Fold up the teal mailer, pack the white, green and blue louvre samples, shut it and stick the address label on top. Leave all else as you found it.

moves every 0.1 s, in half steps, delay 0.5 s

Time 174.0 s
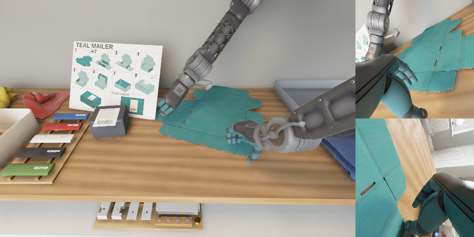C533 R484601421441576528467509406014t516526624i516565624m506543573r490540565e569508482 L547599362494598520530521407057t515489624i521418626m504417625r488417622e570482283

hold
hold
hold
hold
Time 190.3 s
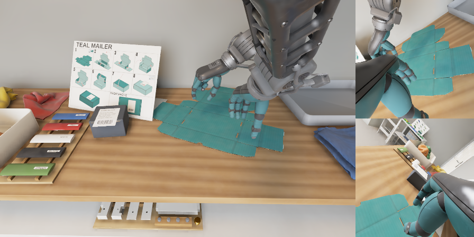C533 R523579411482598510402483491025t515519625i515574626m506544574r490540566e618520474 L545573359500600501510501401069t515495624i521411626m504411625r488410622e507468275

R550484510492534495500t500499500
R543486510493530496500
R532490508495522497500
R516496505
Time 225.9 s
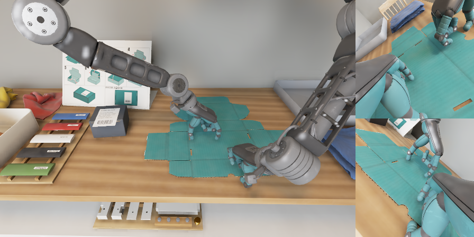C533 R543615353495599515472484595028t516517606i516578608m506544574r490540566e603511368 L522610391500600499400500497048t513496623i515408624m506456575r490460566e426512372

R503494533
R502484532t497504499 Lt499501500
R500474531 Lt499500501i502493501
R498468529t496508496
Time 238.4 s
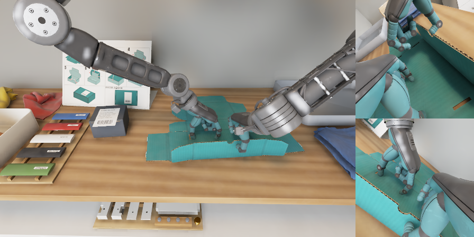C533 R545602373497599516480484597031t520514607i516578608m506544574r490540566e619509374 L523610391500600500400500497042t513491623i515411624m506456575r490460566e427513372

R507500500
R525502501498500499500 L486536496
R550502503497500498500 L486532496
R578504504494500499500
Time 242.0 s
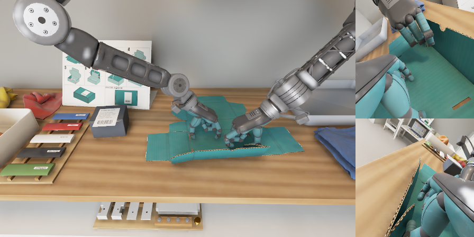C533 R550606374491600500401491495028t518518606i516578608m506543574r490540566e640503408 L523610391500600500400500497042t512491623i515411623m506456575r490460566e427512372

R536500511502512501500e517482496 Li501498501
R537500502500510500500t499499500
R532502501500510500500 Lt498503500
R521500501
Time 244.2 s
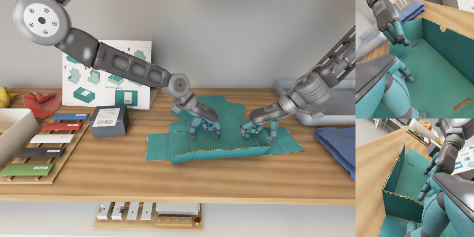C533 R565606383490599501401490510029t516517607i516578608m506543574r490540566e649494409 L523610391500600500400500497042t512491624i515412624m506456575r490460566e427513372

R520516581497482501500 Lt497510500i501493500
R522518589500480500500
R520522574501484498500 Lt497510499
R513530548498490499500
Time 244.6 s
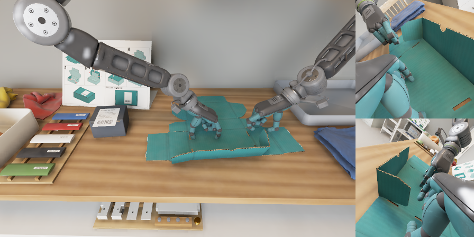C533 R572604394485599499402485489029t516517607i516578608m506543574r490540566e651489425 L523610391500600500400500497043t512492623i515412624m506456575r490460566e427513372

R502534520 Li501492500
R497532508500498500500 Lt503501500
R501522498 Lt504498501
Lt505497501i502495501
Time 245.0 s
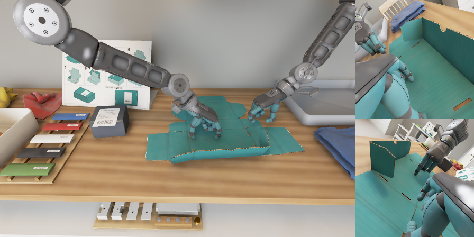C533 R577608411484599497404484475029t516517607i516578608m506543574r490540566e644487445 L523610391500600500400500497044t512494623i515412624m506456575r490460566e427513372

Li502496501
Lt504497500
Lt504497500i501497501
R498506499 L493530496499500509500t504496499i501498501
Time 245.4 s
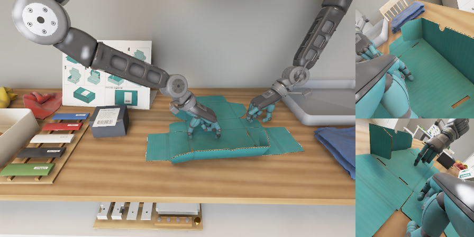C533 R577614415485599495405484472028t516517606i516578608m506543574r490540566e638490449 L522611391502600500400502498052t510500623i515409623m506456575r490460566e426512373

R492504497t500498501 L493530496500500507500t502496499
R486504496 Lt500496499i500499501
R483504497 Lt500496500
R483504497 Li500500501
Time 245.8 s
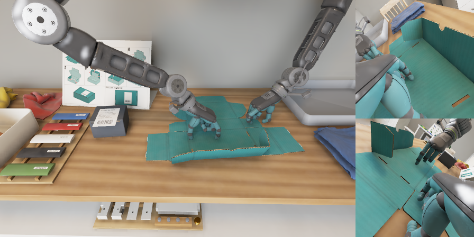C533 R577614416486599496405485472028t516517606i516578608m506543574r490540566e639490449 L522611391502600500400502498050t512498623i516408623m506456575r490460566e426512373

R483502497 Lt501496500i501501501
R488498497
R490492496t500502499 Lt501495500i501502501
R490486496
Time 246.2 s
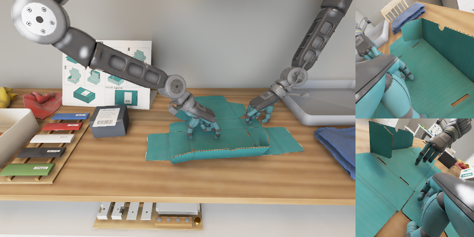C533 R575614415486599496405485472030t516516607i516578608m506543574r490540566e638491449 L522611391503600500400503498049t512497623i515408624m506456575r490460566e425512374

R490482496t499504498 Lt501494500
R489480495 Li500503501
R486476496t499505498 L492530497
R483472497t499506498 Li500504501
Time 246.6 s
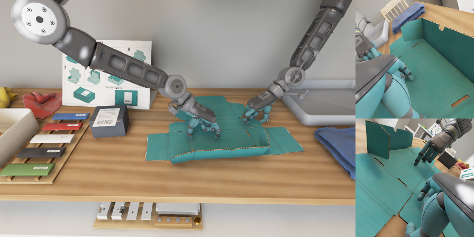C533 R574613415486599496405485472032t517513608i516578608m506543574r490540566e639491448 L522611391503600500400503498049t512497623i515408624m506456575r490460566e425512373

R479470496t499506497 Lt502493500i501504501
R472468496 Li501505501
R464466494t499506497
R452466494 Lt502492500
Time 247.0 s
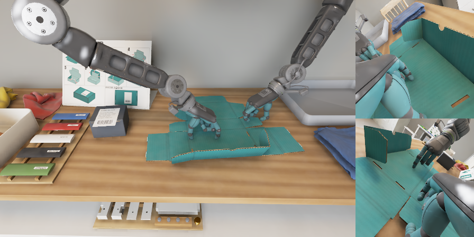C533 R573610415486599496405485472032t516514608i516578608m506543574r490540566e641488448 L522611391502600500400502498049t511497623i515409624m506456575r490460566e425512373

R441470492 Li501505502
R433480491501502503500 Lt502490500
R431492490499504502500t499501499
R441504492499510502500t499498501
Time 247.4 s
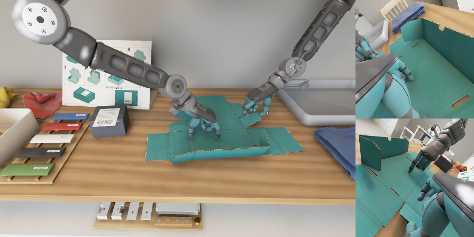C533 R571603415486599496405486472029t516516607i516578608m506543574r490540566e644485447 L522611391502600500400502498050t512498623i515410623m506456575r490460566e425512373

R456512499500518500500t501496501 Lt502491500i501507501
R471516501500524496500t501495502 Lt502491500
R475524503500524496500t501494502 Li501508501
R463530503502520497500 Li501509501
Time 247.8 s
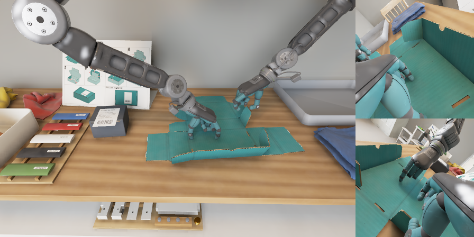C533 R559597414486599496405485473023t515522604i516578608m506543574r490540566e647487439 L522611391503600500400503497049t512496623i515409624m506456575r490460566e425512373

R463538503t501498501e467544439
R469542497 Lt502490500i501510501
R478542498500502500500
R480538497 Li501511501
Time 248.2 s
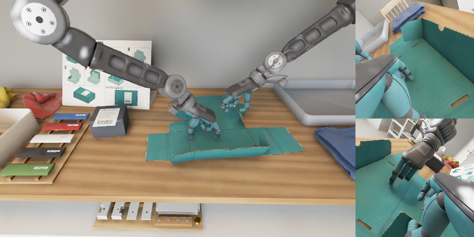C533 R550601414487599497402487488028t515518606i516578608m506543574r490540566e646496421 L522611391503600500400503497049t512496623i515408624m506456575r490460566e425512373

R496514500
R515484502t500500499
R534466502 Li501512501
R541458502 Lt503489500
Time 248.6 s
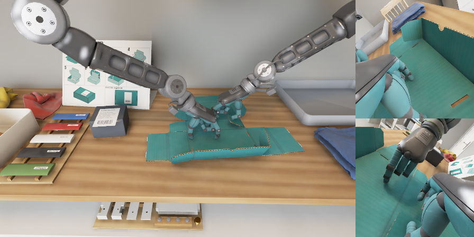C533 R543609414488599499401488492030t516516607i516578608m506543574r490540566e639504414 L522611391502600500400502497049t512496623i515408624m506456575r490460566e425512373

R545464504 Li502513501
R546476505 Li502513500
R548488506t499500500
R547500503 Li501514500
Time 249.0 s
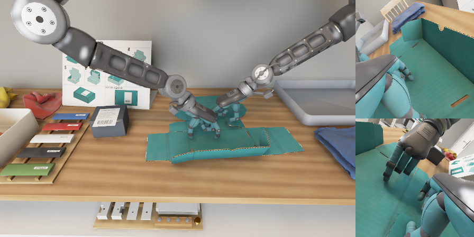C533 R545608414488599499401488493029t516516607i516578608m506543574r490540566e641503413 L522611391502600500400502497049t511496623i515409624m506456575r490460566e425512373

R543506503 Lt502488499
R540508504 Li501515501
R528506504 Lt503487499
hold
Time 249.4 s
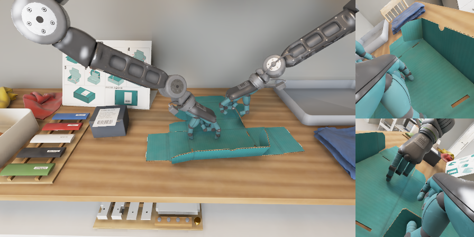C533 R554602415488599499401488493029t516516607i516578608m506543574r490540566e648495416 L522611391502600500400502497049t512497623i515409623m506456575r490460566e426512373

Li501516501
Lt503487499i501517501
R503498499 Li502518501
R510486499
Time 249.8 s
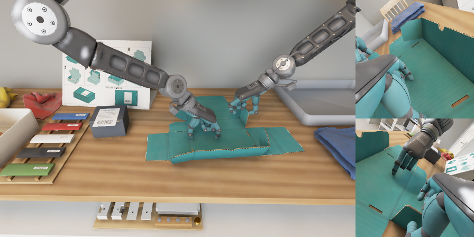C533 R562603416488599499401488493029t515516607i516578608m506543574r490540566e650491423 L522611391502600500400502498049t512497623i515408623m506456575r490460566e426512373

R519470495501500503500 Li502519501
R536452492500498504500
R549442486500498504500e533434530 Lt503487499i501520501
R565454475501494503500e527436529 Li501521501
R577480456499490502500e517450529 Li501521501
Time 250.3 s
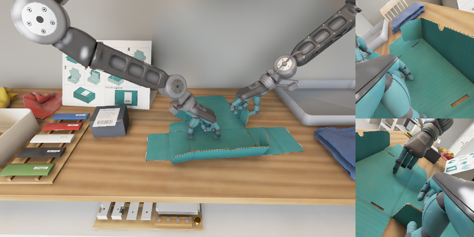C533 R562603415488599499401488493029t515516607i516578608m506543574r490540566e651490423 L522611391502600500400502498049t512496623i515408623m506456575r490460566e426512373

R584504451499488502500
R585522447499486502500 Li502521500
R579538445500486500500 Li502522500
R572552446500486500500
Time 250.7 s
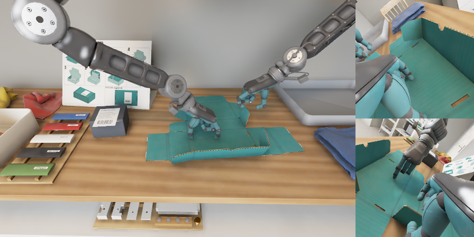C533 R569593413485599499401485492029t515516607i516578608m506543574r490540566e657478428 L522611391502600500400502498049t512496623i515409624m506456575r490460566e425512373

R563558447498486499500 Lt503487499
R552556455498486499500 Li502523499
R536550468501490498500
R521544482 Lt503488499
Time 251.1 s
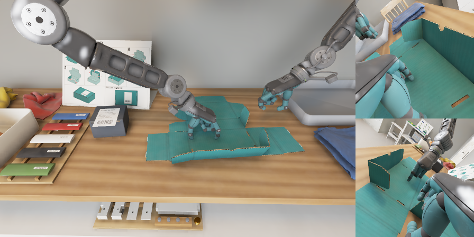C533 R586594403484599498403484483029t515516607i516578608m506543574r490540566e657475432 L522611391503600500400503498049t512496623i515409624m506456575r490460566e425512373

R509538494e483530494
R501532498498498499500e484526495 Lt503487499i502523499
R501520498e488518497 Li501523499
Re494508501
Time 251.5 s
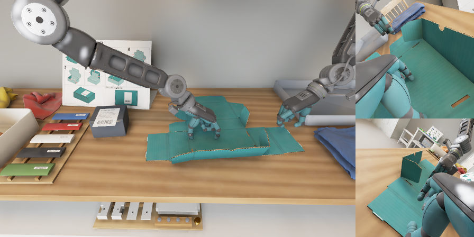C533 R598606392484599496405484474029t515516607i516578608m506543574r490540566e652483433 L522611391503600500400503498049t512497624i515409624m506456575r490460566e425512373

Rt501500500 Li501524498
R502502501
hold
hold
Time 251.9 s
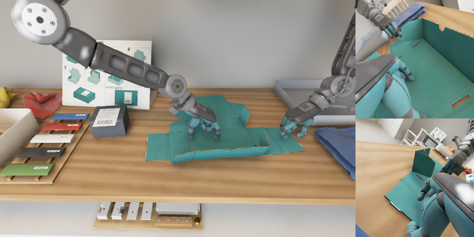C533 R599614391485599495405484472029t515516607i516578608m506543574r490540566e649489433 L522611391503600500400503497049t512497624i515410624m506456575r490460566e425512373

R502506501
hold
hold
R500506500
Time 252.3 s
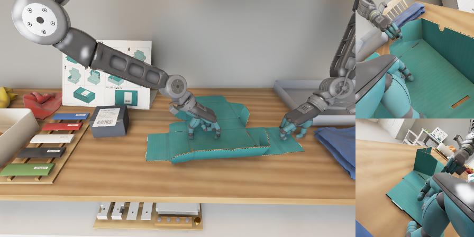C533 R599614391485599495405485472028t516517606i516578608m506543574r490540566e648489433 L523611391502600500400502498049t512498623i514411623m506456575r490460566e426513373

R494506499 L489530498499500506500i503522499
R488506497t501498501 L488532497
R482506498 Li503521500
R479506496 Li502521500
R476506497t501500500
R478506498 Li502520500
R484500499
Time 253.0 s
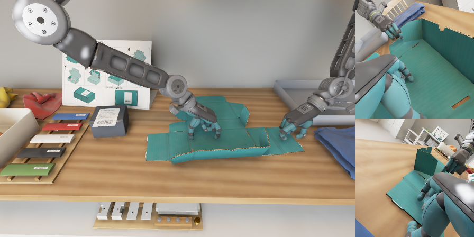C533 R599614391486599496405486472029t516517607i516578608m506543574r490540566e649489432 L523611391503600500400503498049t512498624i515412623m506456575r490460566e425512373

R487494499 Li502519500
R488488497t499502499
R490484496t498504499 Li501518500
R488480497t497504498
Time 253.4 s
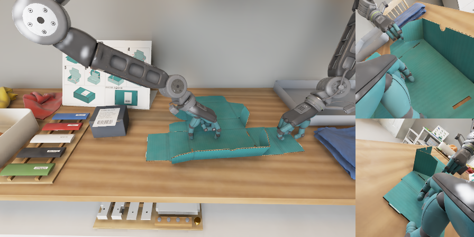C533 R596614390487599496405486472030t517515607i516578608m506543574r490540566e648489432 L523611391503600500400503497049t512498624i515413624m506456575r490460566e425512374

R485478498t497505498
R482472498
R479468499t497506497 Li502517499
R475458499
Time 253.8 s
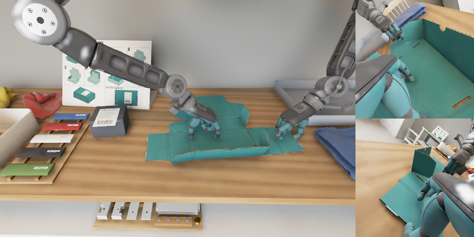C533 R595613391486599495405485472032t518513608i516578608m506543574r490540566e649488432 L523611391503600500400503497049t512498624i515413624m506456575r490460566e425512374

R471450498 Li502516499
R463442498 Li502516500
R457436497
R448438496
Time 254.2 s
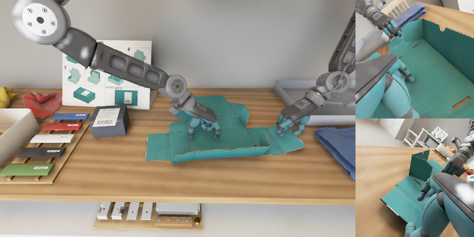C533 R595608390486599495405485472031t517515608i516578608m506543574r490540566e652484432 L523611391503600500400503497049t512498623i515413624m506456575r490460566e425512374

R444442496t499500500 Li501516500
R444452496t499499500
R447462495
R447470495t499498500
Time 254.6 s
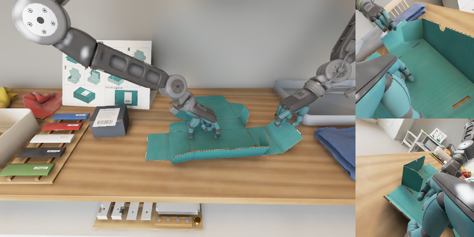C533 R589597390486599495405485472026t516519606i516578608m506543574r490540566e657476430 L523611391503600500400503497049t512498623i515412624m506456575r490460566e425513373

R449478494500502500500t500498500 Li502516500
R450484497502504501500
R449492499502508501500e492524448
R448502501500516500500t501499500 Li502515501
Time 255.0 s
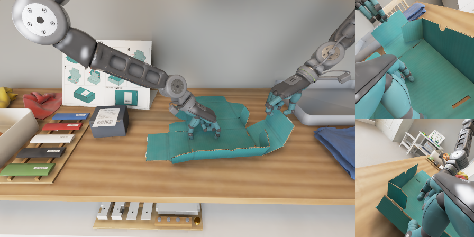C533 R578586389485599495405485472027t515519606i516578608m506543574r490540566e660473422 L522611391503600500400503497048t512498623i515412624m506456575r490460566e425513373

R447508502500522500500
R451510500500524500500 Li501515501
R461512502500524500500
R497510505500522500500e488498436
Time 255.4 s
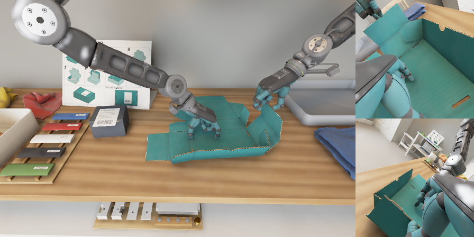C533 R567581388485599496405484473028t515517606i516578608m506543574r490540566e660476410 L522611391503600500400503497048t512497623i515411624m506456575r490460566e425513373

R534506507500520500500
R560506509501520498500
R568510512503522499500 Li502516500
R571516511500524500500
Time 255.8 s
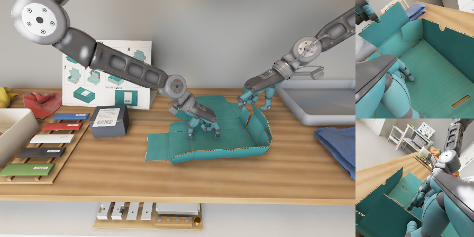C533 R556583389484599498402484488029t516516607i516578608m506543574r490540566e655482395 L522611391503600500400503497048t512497623i515411624m506456575r490460566e425512374

R569524510500522500500e513480520
R564532511500522500500e510492530
R562536510501520498500
R552532507501516498500
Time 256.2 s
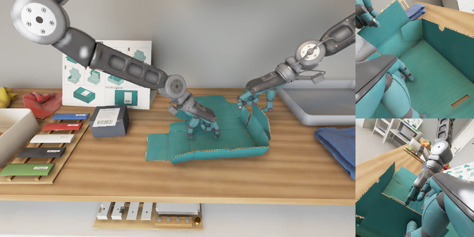C533 R562584391484599500401484503029t516516607i516578608m506543574r490540566e657476389 L522611391503600500400503497048t512496623i515411624m506456575r490460566e425512374

R542524505501512498500
R524512503500508500500
hold
hold
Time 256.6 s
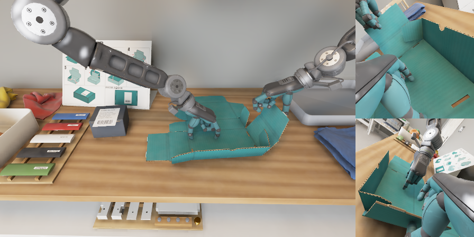C533 R576590393484599502403484519029t516516607i516578608m506543574r490540566e659473394 L522611391503600500400503497048t512496623i515411624m506456575r490460566e425512374

Li502516500
hold
R503500499
Rt500500501i499501502
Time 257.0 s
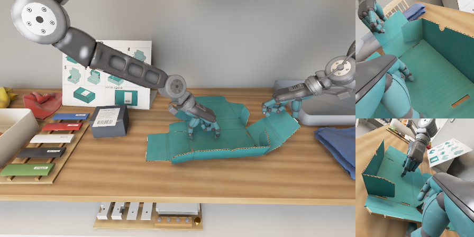C533 R583594394485599504405484527029t516516607i516578608m506543574r490540566e660473395 L522611391503600500400503497048t512497623i515411624m506456575r490460566e425512374

Rt502496508i499506510
Rt503487515i499517516
Rt499477515i500522513
Rt498477508
Li501517499
Ri500505500
Rt499497499 Li501517500
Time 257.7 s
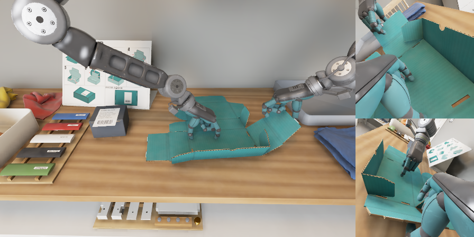C533 R583594394485599504405484527038t518512615i515586619m506543574r490540566e659473395 L522611391503600500400503497048t512497623i515411624m506456575r490460566e425512374

hold
Ri500501500
hold
hold
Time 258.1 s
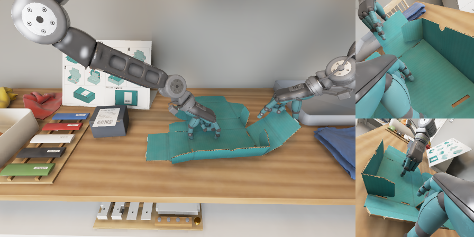C533 R583594394485599504405484527069t516489623i515603624m506543574r490540566e659473395 L522611391502600500400502497048t512497623i515410623m506456575r490460566e425512373

Li502518501
hold
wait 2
L503500499500500500500
hold
